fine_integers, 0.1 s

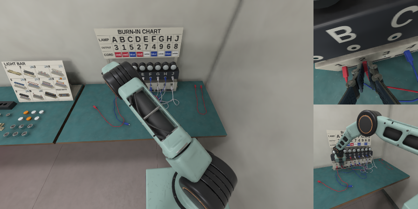R 711 354 69, 51 -1 -86, -2 -100 0, 11. Camera -3 130 708, 64 -4 -77, -6 -100 0
71116,35369,6925,30245,-237,8201,1082

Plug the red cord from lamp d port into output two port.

71009,35370,6925,30286,-239,8072,3002
